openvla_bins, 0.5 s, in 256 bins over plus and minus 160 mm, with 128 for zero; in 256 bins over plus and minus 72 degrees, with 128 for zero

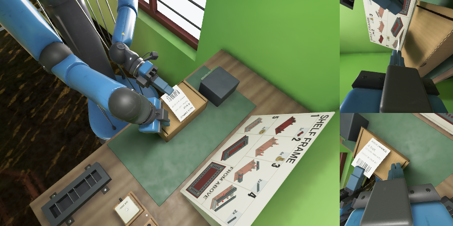R -17 31 640, 38 23 90, -3 97 -23, 2. L -3 -78 693, 79 61 -1, -18 25 95, 0. Base. Camera 730, 1 -43 -90

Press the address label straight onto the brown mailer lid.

165 99 153 128 128 128 16 122 134 153 128 128 128 1 128 128 128
